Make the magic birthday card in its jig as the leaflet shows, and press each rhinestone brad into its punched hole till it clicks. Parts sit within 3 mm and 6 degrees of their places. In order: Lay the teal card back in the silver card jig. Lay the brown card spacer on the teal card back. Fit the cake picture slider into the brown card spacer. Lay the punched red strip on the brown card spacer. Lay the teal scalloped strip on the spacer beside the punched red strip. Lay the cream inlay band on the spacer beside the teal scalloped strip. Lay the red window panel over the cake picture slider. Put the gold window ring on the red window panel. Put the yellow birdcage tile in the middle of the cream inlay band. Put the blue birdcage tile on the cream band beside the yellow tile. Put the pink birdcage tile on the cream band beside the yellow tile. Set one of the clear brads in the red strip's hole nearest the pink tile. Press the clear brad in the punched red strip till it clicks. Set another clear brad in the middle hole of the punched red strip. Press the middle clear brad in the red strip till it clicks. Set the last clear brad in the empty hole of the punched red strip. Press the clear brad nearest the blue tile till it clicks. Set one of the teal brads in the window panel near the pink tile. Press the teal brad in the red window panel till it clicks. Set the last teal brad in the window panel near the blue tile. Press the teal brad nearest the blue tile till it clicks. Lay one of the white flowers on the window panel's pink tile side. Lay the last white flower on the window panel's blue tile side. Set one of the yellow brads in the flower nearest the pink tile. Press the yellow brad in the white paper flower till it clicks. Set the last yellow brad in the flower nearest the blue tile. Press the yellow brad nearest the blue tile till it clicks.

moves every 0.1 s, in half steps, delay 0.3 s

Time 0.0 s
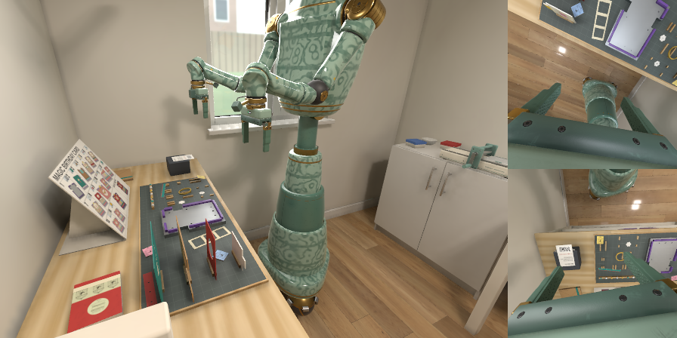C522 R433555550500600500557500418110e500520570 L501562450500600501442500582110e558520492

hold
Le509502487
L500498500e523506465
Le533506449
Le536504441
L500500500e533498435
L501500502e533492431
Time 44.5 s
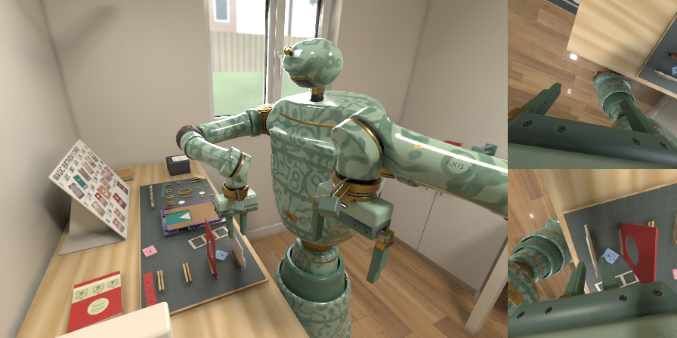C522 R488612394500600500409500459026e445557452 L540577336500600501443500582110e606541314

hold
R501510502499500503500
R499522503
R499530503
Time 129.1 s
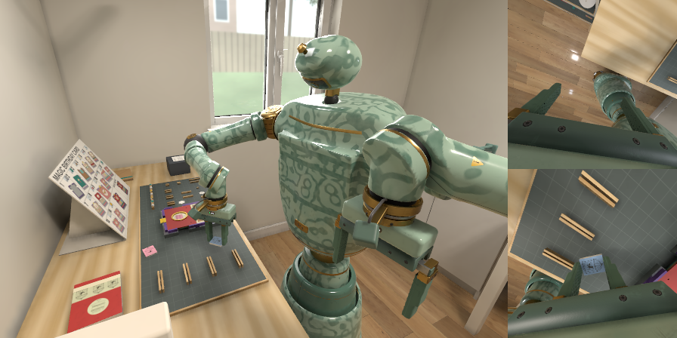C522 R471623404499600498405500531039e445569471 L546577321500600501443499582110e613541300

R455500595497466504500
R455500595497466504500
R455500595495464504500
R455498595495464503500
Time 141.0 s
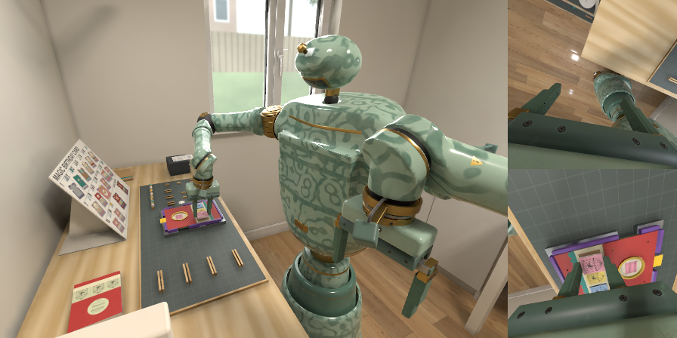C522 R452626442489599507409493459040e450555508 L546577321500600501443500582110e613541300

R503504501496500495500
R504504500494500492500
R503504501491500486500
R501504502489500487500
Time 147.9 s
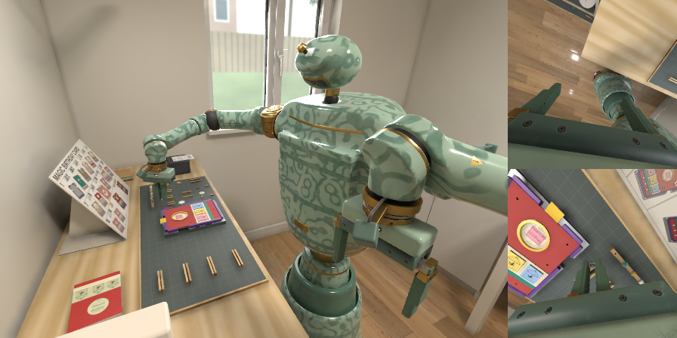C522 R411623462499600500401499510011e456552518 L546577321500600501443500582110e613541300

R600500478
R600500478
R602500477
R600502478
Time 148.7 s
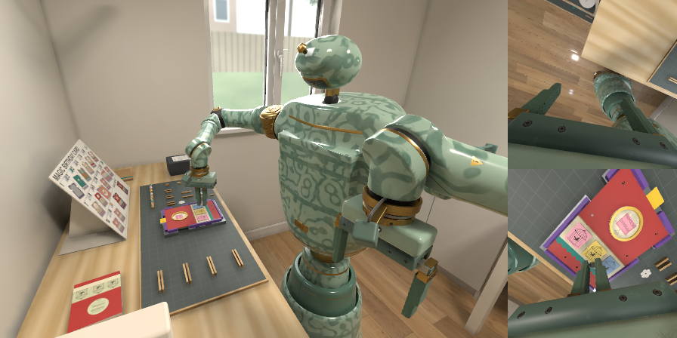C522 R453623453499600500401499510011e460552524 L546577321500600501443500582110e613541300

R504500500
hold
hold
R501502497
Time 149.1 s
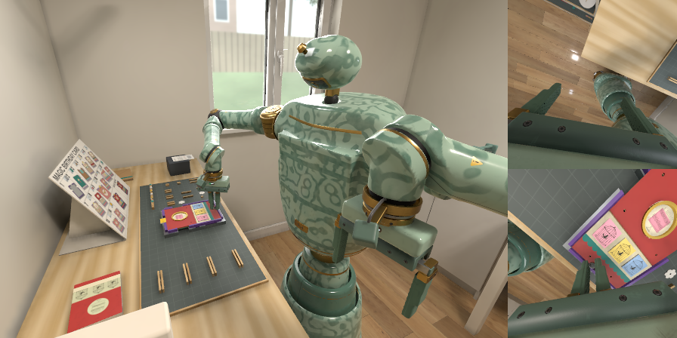C522 R463625451499600499401499510011e459554522 L546577321500600501443500582110e613541300

R501504493
R502506490
R503508488
R503510492
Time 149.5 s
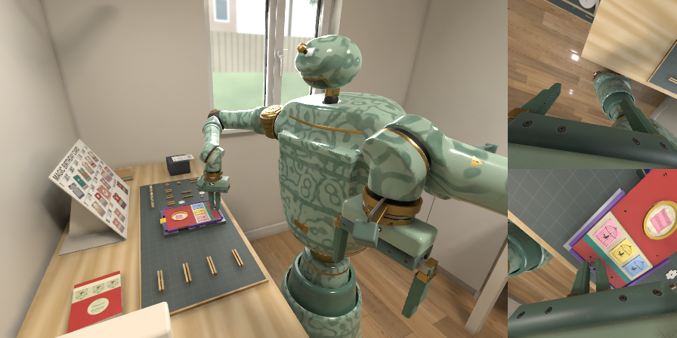C522 R463626451500600499401500510011e458554521 L546577321500600501443500582110e613541300

R501510497
R500508500
R500506500
hold
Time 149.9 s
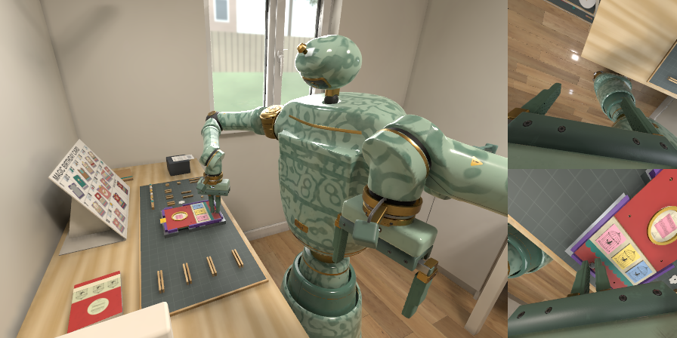C522 R463628449500600500401500510011e457555520 L546577321500600501443500582110e613541300

hold
hold
R501500502500500500506
hold
hold
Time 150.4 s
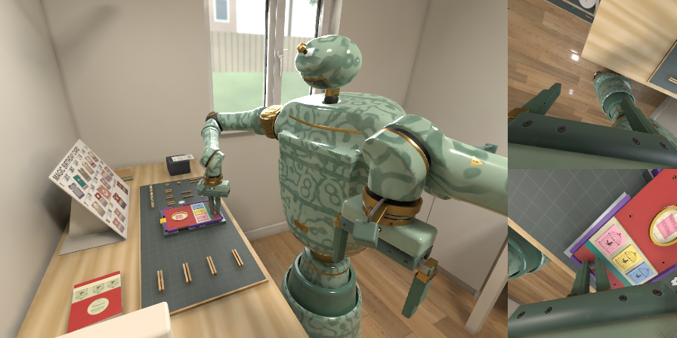C522 R463629449500600499401500510011e457556519 L546577321500600501443500582110e613541300

hold
R500496500
R500490500
R496488500
R487490502
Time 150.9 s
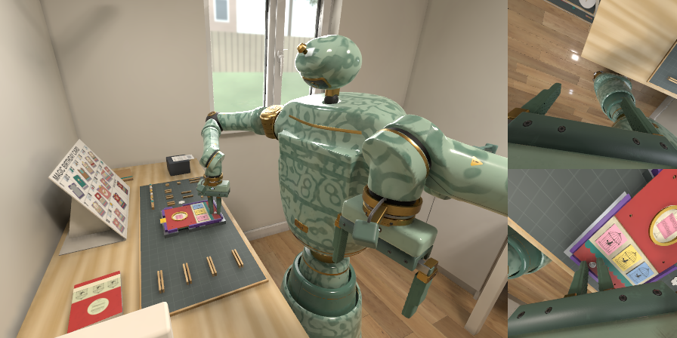C522 R463629449500600500401500510017e457556519 L546577321500600501443500582110e613541300

R484496503
R486504502
R492512502
R498516501
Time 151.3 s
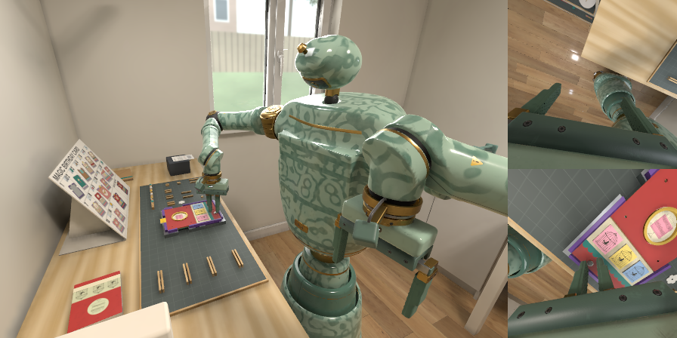C522 R461627449500600499401500510017e457555520 L546577321500600501443500582110e613541300

R500516500
R500518500
R500518500
hold
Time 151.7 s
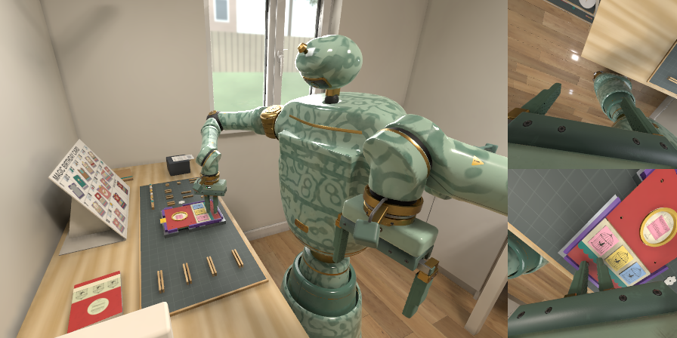C522 R460628449500600499401500510017e457555520 L546577321500600501443499582110e613541300

hold
R498504501
R493488503501502502500
R468474517499508503500
R443466534498514501500
R424478545500518500500
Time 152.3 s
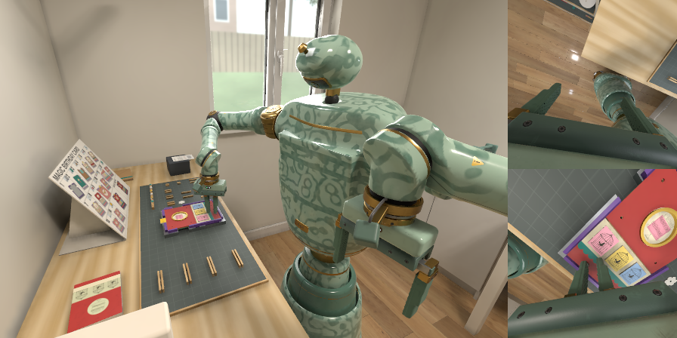C522 R460628449500600500401500510017e457555520 L546578321500600501443499582110e613541300

R413490549500518500500
R407498552500518500500
R405498552501518502503
R408500553501518502500
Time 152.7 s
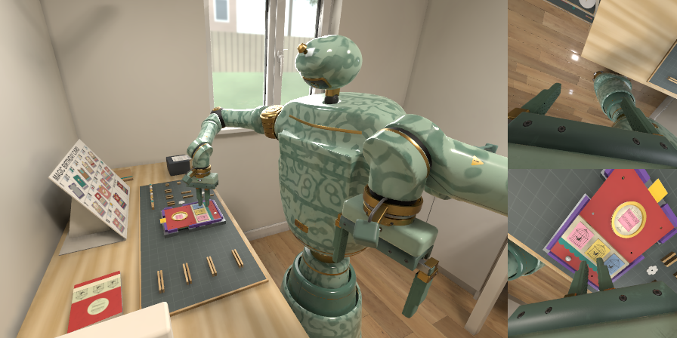C522 R450623455500600499402500519017e461551525 L546577321500600501443500582110e613541300

R407500552501518502500
R407500552500518500500
R409500551500518500500
R409500551501518502500
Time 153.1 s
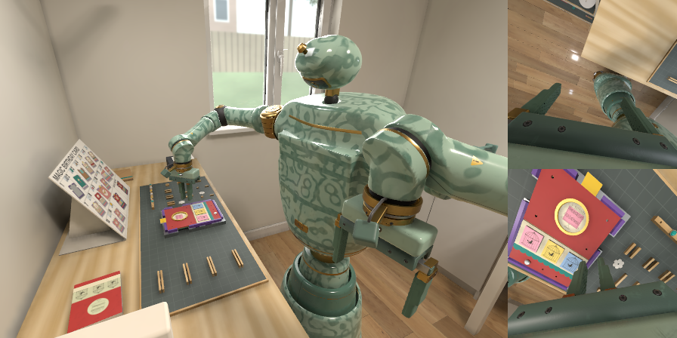C522 R430623466500600499405500531020e464550528 L546577321500600501443500582110e613541300

R407498552501518502500
R407498552501518502503
R409502551501518502500e470504461
R415510545501518502500
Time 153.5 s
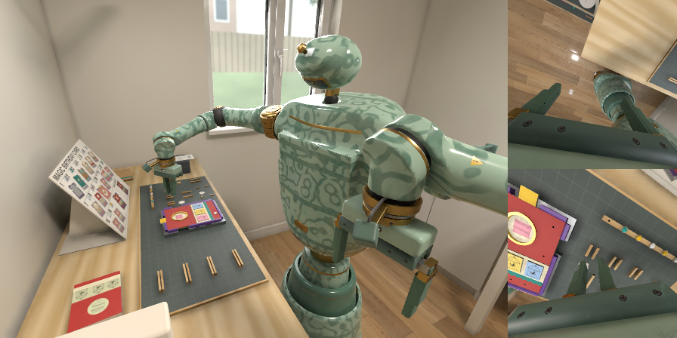C522 R410623477501600499410501544020e461551526 L546577321500600501443500582110e613541300

R428514539501516502500
R458512523
hold
R500500500502500504500
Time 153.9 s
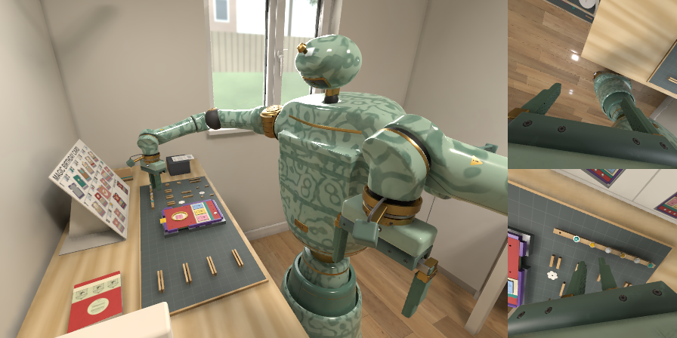C522 R391624487501600499417501555023e455552518 L546577321500600501443500582110e613541300

R502498499
hold
hold
hold
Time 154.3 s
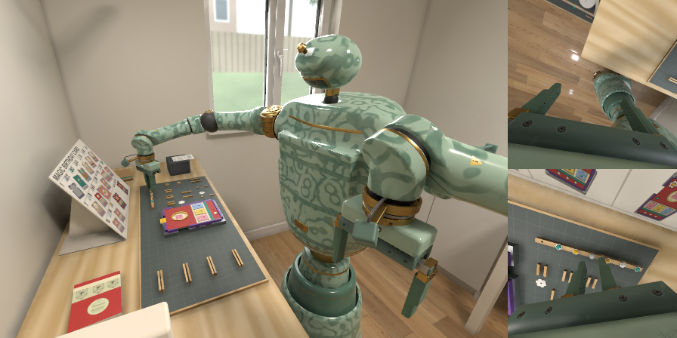C522 R386625490500600499419500558023e453554514 L546577321500600501443500582110e613541300

R500500500
R499500498
hold
hold
hold
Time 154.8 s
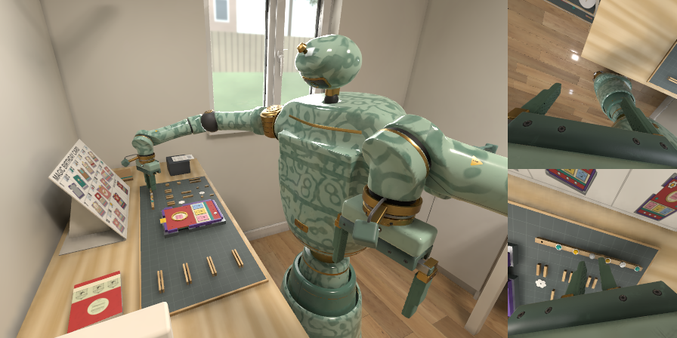C522 R386625490499600500419500559023e453554514 L546577321500600501443500582110e613541300

R499508498
R496520497
R496528497
R499528498
R499518498
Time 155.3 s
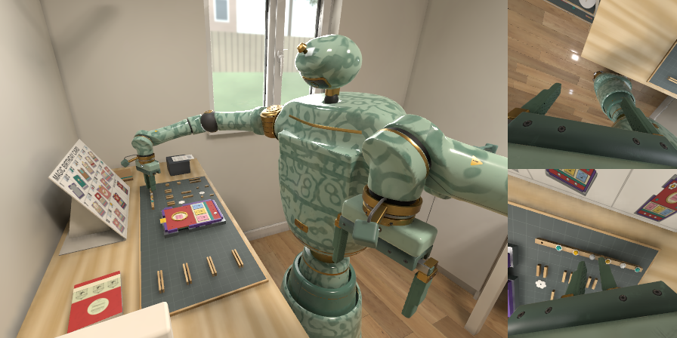C522 R386626489499600500419500559023e453554513 L546577321500600501443500582110e613541300

R500510500
R500504500
hold
hold
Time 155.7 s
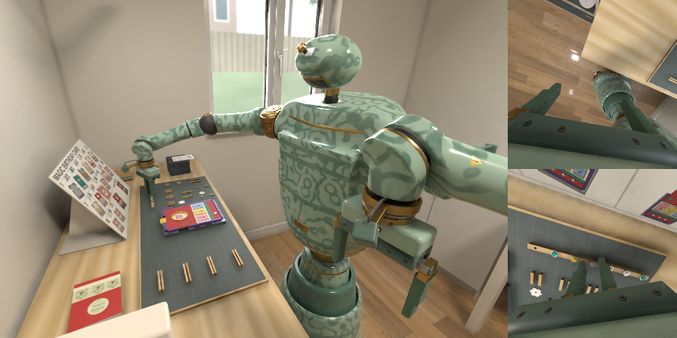C522 R385631489500600500419500558023e452556511 L546577321500600501443500582110e613541300

R501498502500500500496
hold
R500498500500500500496
R500500500
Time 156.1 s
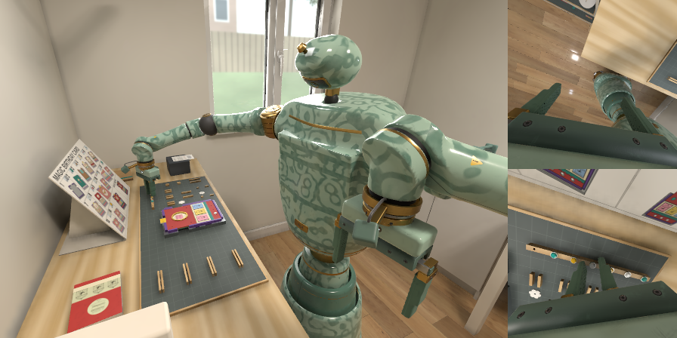C522 R385632489500600500419500558023e452557511 L546577321500600501443500582110e613541300

R500500500500500500496
hold
R502498499500500500497
hold
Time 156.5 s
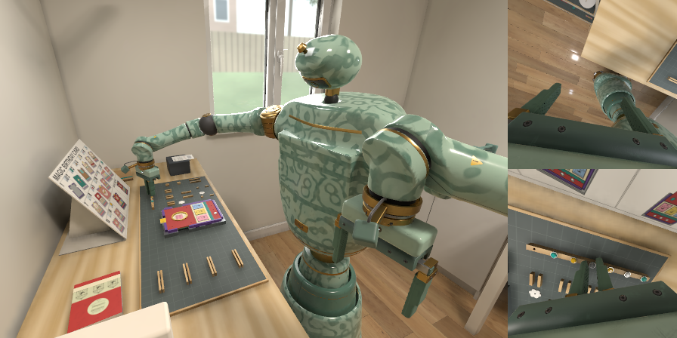C522 R385632489500600500419500558012e452557511 L546577321500600501443500582110e613541300

hold
hold
hold
R503484501
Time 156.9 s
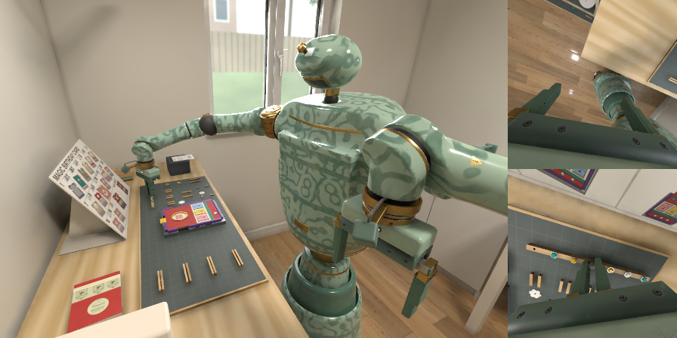C522 R385632489500600500419500558011e452557511 L546577321500600501443500582110e613541300

R508470498
R530458488
R554456478
R576470470
R589488464
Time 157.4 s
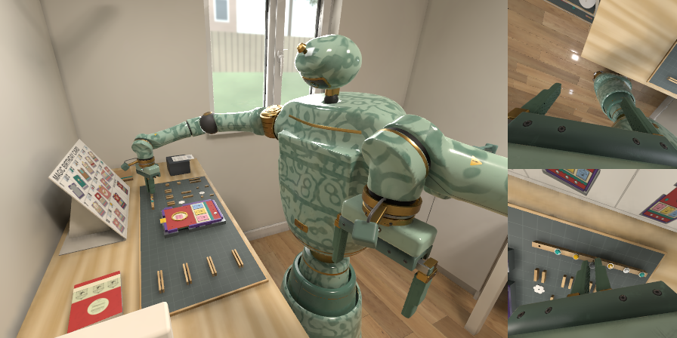C522 R386628488500600500419500558011e452555512 L546577321500600501443500582110e613541300

R597500462
R599502461
R599500461501500497500
R599500461
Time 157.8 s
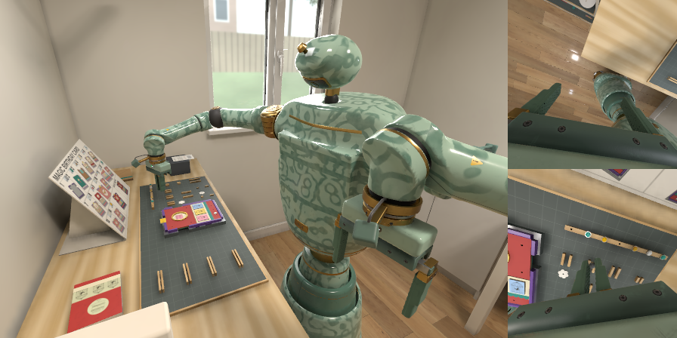C522 R402623482499600500419499558011e459551523 L546577321500600501443500582110e613541300

R599502461
R598502459
R599500461
R599500461
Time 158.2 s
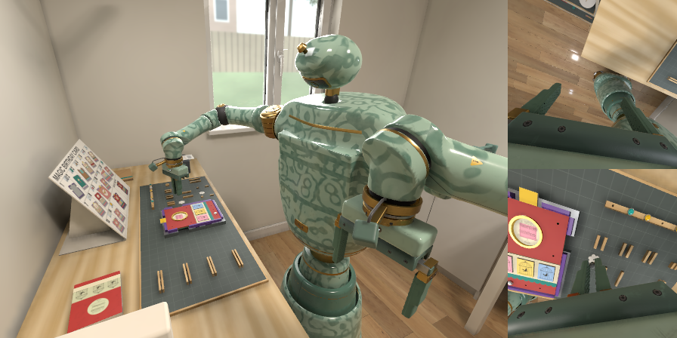C522 R423623474499600501419499558011e465549529 L546577321500600501443500582110e613541300

R599500461
R597502462
R587510464
R575518471
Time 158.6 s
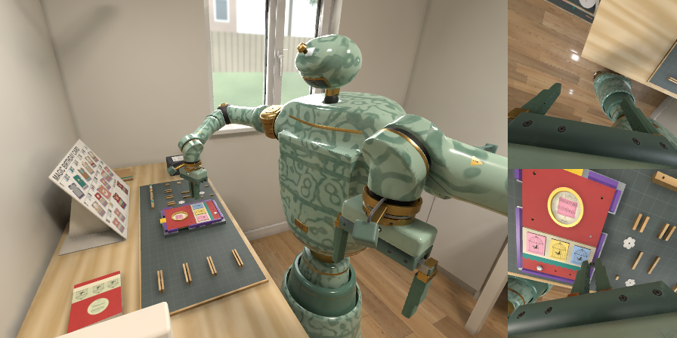C522 R443623466499600500419499559011e467549532 L546577321500600501443500582110e613541300

R545514483
hold
R502500499
hold
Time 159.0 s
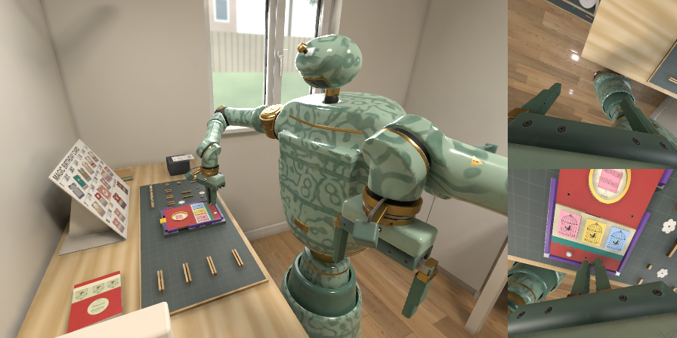C522 R460625459499600500419499559011e465551529 L546577321500600501443500582110e613541300

hold
R498500496
R498502492
R497506488
R497508488498500501500
R497510493
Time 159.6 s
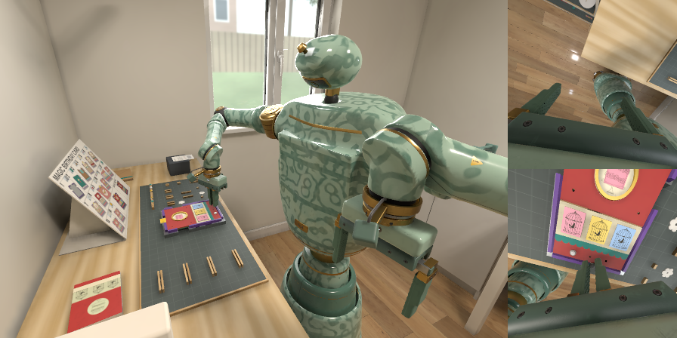C522 R460626458500600500419500559011e464552529 L546577321500600501443500582110e613541300

R499510498
R500508500
R502506499
hold
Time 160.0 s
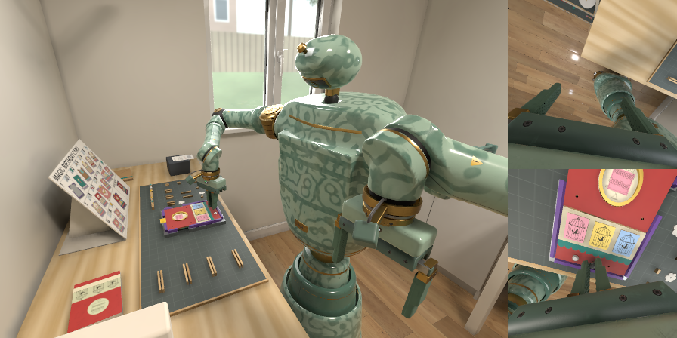C522 R459627456500600499419500559011e463553527 L546577321500600501443500582110e613541300

hold
hold
R501500502500500500506
hold
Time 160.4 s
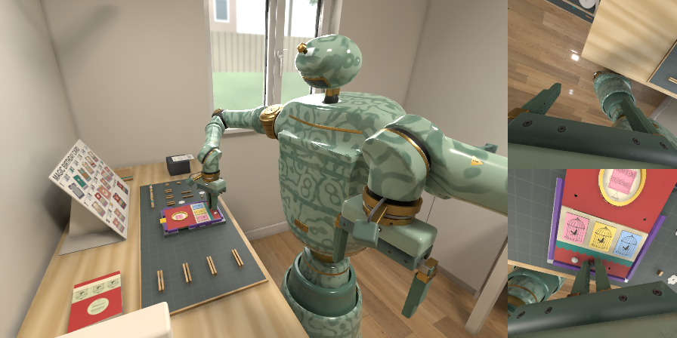C522 R459629456500600499419500559011e462554526 L546577321500600501443500582110e613541300

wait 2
R500496500
R500488500
R494488505
R486494513
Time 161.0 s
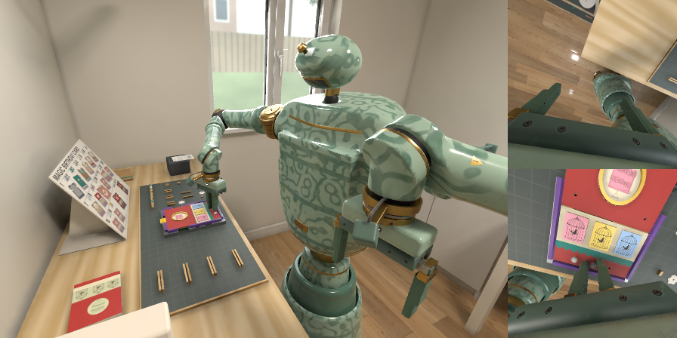C522 R460629456500600499419500559017e462554526 L546577321500600501443500582110e613541300

R485504514
R492514506
R498518501
R500518500
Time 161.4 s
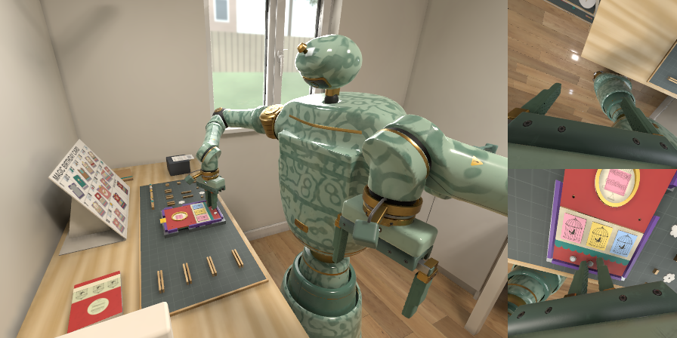C522 R458627457500600499419500559017e463553528 L546577321500600501443500582110e613541300

R500520500
hold
hold
hold
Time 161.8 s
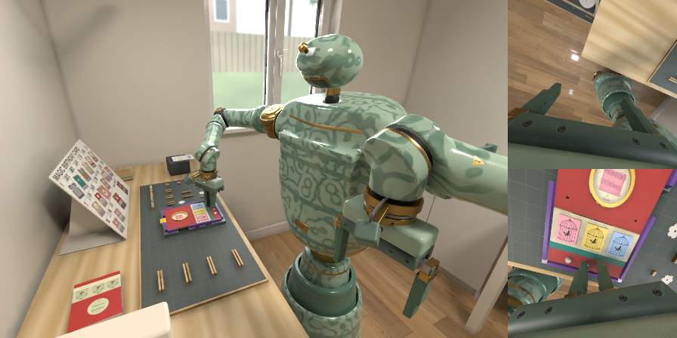C522 R457628458500600499419500559017e464552528 L546577321500600501443499582110e613541300

hold
R498504501
R492488506
R466472521
R439464539
R418476551
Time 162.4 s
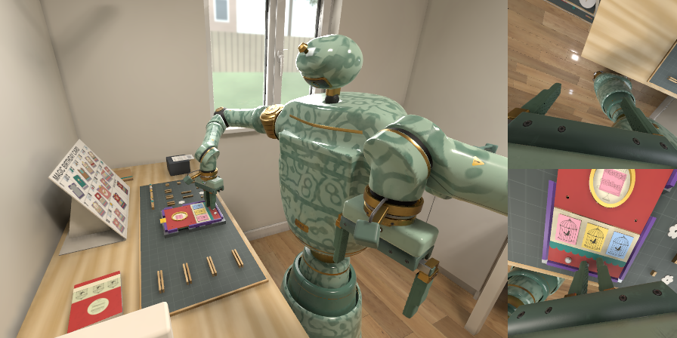C522 R457628458500600499419501559017e464553528 L546578321500600501443499582110e613541300

R408492558
R403498560
R404500560500500500503
R404498560
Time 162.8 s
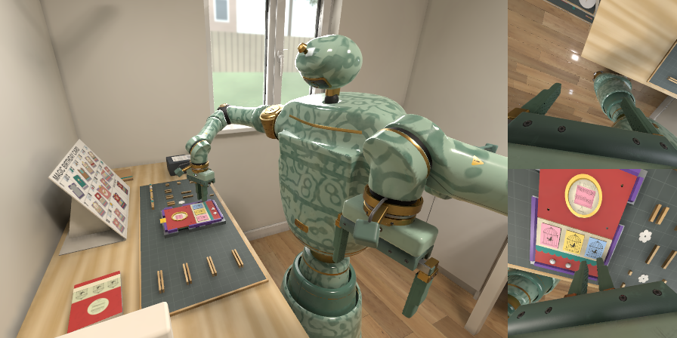C522 R446623465500600499419500559017e468549532 L546577321500600501443499582110e613541300

R403500560
R403500560
R404500558
R403498560e468506471
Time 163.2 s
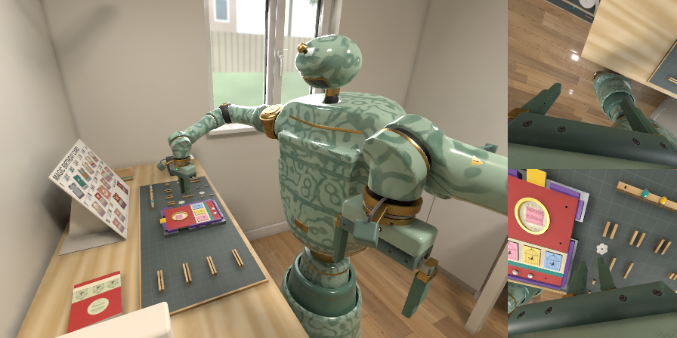C522 R425623477501600499419501559020e468548533 L546577321500600501443499582110e613541300

R403500560
R402498559
R405502557502500504503
R412508552
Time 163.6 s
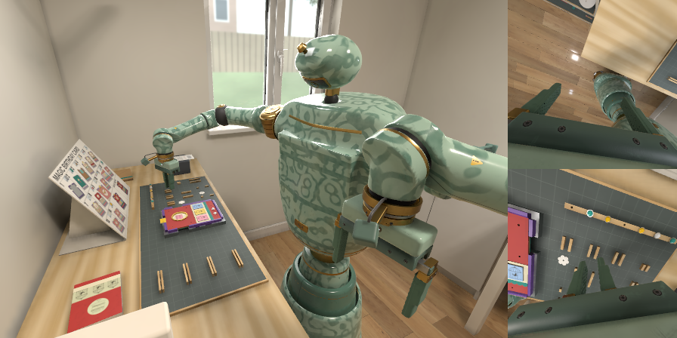C522 R405623490501600499419501559020e464550528 L546577321500600501443500582110e613541300

R424514545
R453512527
R480504510
hold
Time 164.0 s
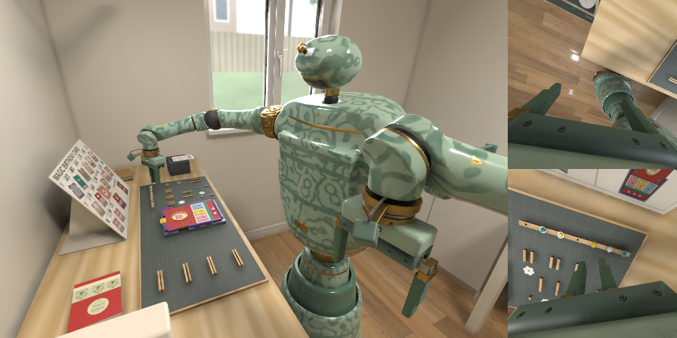C522 R385623502500600499419501559023e455553517 L546577321500600501443500582110e613541300

hold
R500500500
R500500500500500500500
hold
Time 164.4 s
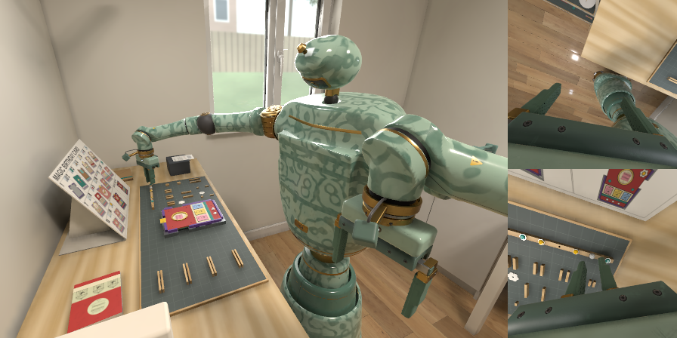C522 R379625505500600499419500559023e450555509 L546577321500600501443500582110e613541300

hold
R499510498
R498522496
R498528496502500499500
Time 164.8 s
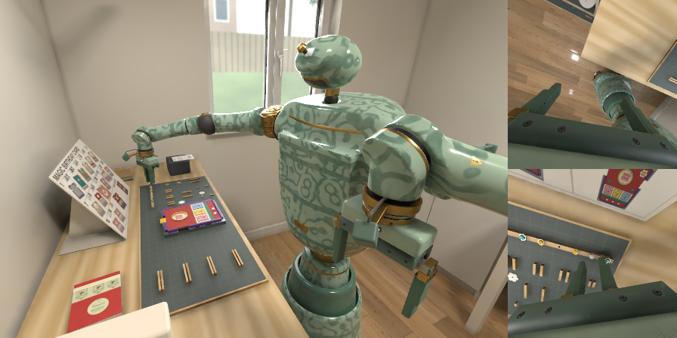C522 R379625505499600500419500559023e450555509 L546577321500600501443500582110e613541300

R498528496
R499520498
R500512500
hold
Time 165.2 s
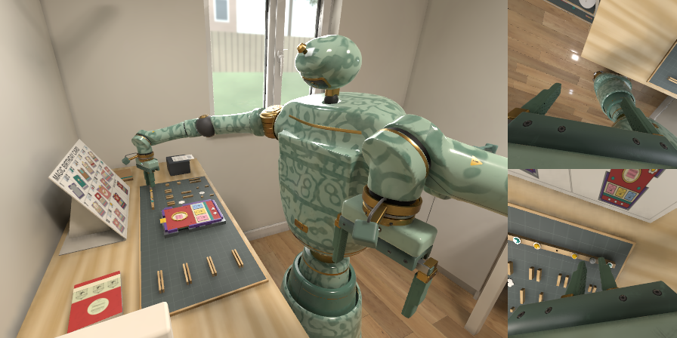C522 R378629505500600500419500559023e449557506 L546577321500600501443500582110e613541300

hold
hold
R502498499500500500496
hold
R501500502500500500496
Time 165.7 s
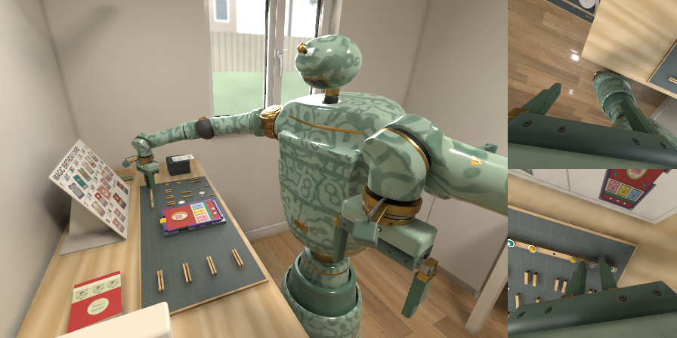C522 R378632505500600500419500559023e449559504 L546577321500600501443500582110e613541300

hold
R500500500500500500496
hold
R500498500500500500497
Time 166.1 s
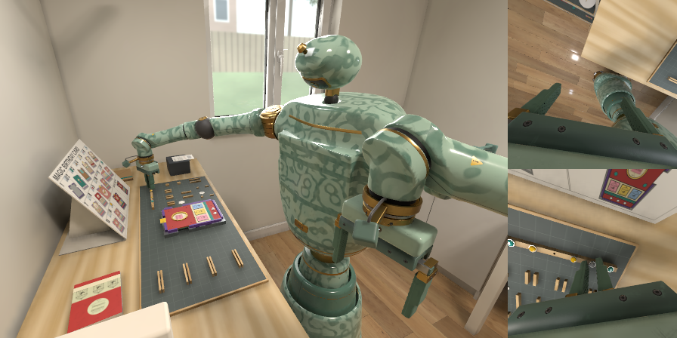C522 R378632505500600500419500559015e449559504 L546577321500600501443500582110e613541300

hold
hold
hold
R504484498
R509466496
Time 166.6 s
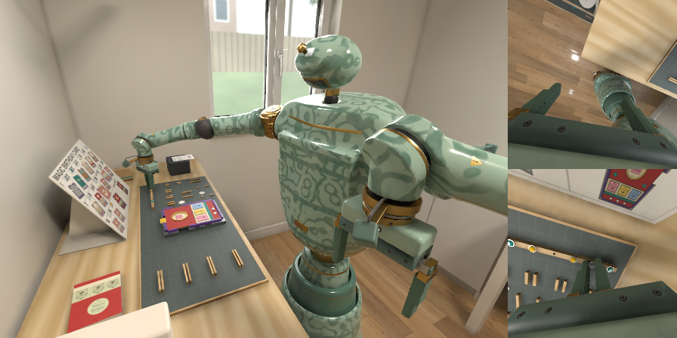C522 R378632505500600500419500559011e449559504 L546577321500600501443500582110e613541300

R532456484
R558458472
R580472464
R594488455
